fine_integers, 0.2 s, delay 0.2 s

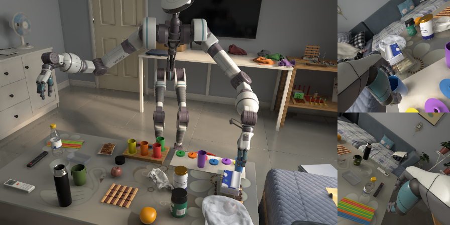R 520 -852 354, 7 -1 -100, 96 -25 7, 27, tips 21 25 153, 22 90 154, 9 54 93. L 899 351 101, 0 0 -100, -96 28 0, 63, tips 21 -17 153, 30 -100 155, 6 -101 154. Camera 2145 -167 967, -91 7 -41, 6 100 3
52019,-85187,35395,24435,18872,757,2655,2135,2538,15332,2196,9041,15449,867,5426,9282,89895,35132,10133,-18835,25141,-67,6297,2136,-1718,15301,2985,-10013,15458,615,-10098,15413

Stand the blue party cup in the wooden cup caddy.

51994,-85197,35397,24434,18873,765,2657,2147,2569,15296,2178,8995,15442,860,5365,9236,89855,35119,10105,-18831,25110,-72,5445,2146,-2083,15301,2981,-9554,15458,613,-9699,15415
